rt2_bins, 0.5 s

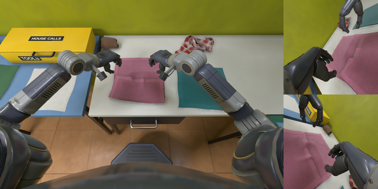R 523 -70 883, 21 13 -97, 75 61 25, 32, tips 15 24 124, 21 71 125, 4 71 125, -13 71 121, -28 74 109. L 523 133 885, 21 -14 -97, -76 60 -25, 33, tips 15 -24 124, 21 -71 125, 4 -71 126, -13 -72 122, -28 -74 109. Base. Head 0 62. Camera 98 0 1400, 47 0 -88, 0 -100 0

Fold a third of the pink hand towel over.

0 126 82 141 115 147 167 167 128 128 128 128 128 128 128 128 128 128 128 128 128 128 128 124 160 140 141 147 89 165 128 128 128 128 128 128 128 128 128 128 128 128 128 128 128 128 128 128 128 128
